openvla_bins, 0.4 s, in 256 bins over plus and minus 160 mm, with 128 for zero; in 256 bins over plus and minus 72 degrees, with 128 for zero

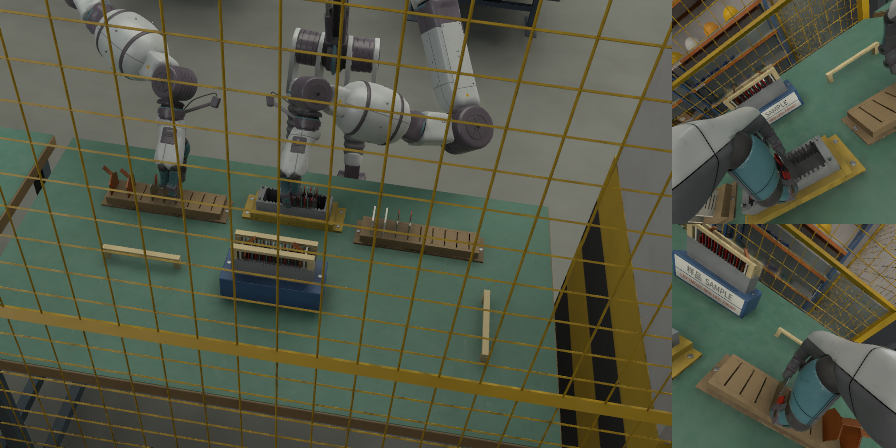R -392 -95 1953, -6 70 71, -15 70 -70, 28, tips 22 24 153, 22 91 154, 9 54 85. L -112 -77 1953, -7 70 71, 14 -70 70, 29, tips 22 -24 153, 22 -91 154, 9 -55 80. Base. Camera 1420, 6 -70 -71

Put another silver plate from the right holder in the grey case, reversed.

129 125 124 128 128 128 29 128 128 128 128 128 128 128 128 126 128 128 128 128 128 128 55 128 132 129 127 124 129 128 128 128 128 128 128
